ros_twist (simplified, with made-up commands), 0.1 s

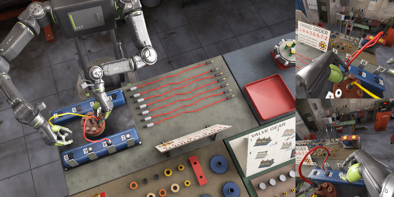R 651 -195 227, 5 70 -71, 100 -7 1, 11, tips 15 28 125, 15 66 126, 6 43 74, -10 40 66, -22 39 60. L 588 -62 176, 49 -51 -71, -73 -69 0, 3, tips 15 -34 124, 16 -58 125, 7 -45 63, -10 -43 55, -22 -42 50. Base. Camera 1074 48 1458, -38 10 -92, 26 97 0

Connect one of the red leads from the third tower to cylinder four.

right_twist: {linear: {x: 0.000, y: 0.000, z: 0.000}, angular: {x: 0.00, y: 0.00, z: 0.00}}
right_gripper: {position: 0.011}
right_thumb: {thumb_x: 0.000, thumb_y: 0.000, thumb_z: 0.000}
right_index: {index_x: 0.000, index_y: 0.000, index_z: 0.000}
right_middle: {middle_x: 0.000, middle_y: 0.000, middle_z: 0.000}
right_ring: {ring_x: 0.000, ring_y: 0.000, ring_z: 0.000}
right_little: {little_x: 0.000, little_y: 0.000, little_z: 0.000}
left_twist: {linear: {x: 0.005, y: -0.006, z: -0.026}, angular: {x: 0.00, y: 0.00, z: 0.00}}
left_gripper: {position: 0.000}
left_thumb: {thumb_x: 0.000, thumb_y: 0.000, thumb_z: 0.000}
left_index: {index_x: 0.000, index_y: 0.000, index_z: 0.000}
left_middle: {middle_x: 0.000, middle_y: 0.000, middle_z: 0.000}
left_ring: {ring_x: 0.000, ring_y: 0.000, ring_z: 0.000}
left_little: {little_x: 0.000, little_y: 0.000, little_z: 0.000}
cmd_vel: {linear: {x: 0.000, y: 0.000}, angular: {z: 0.00}}
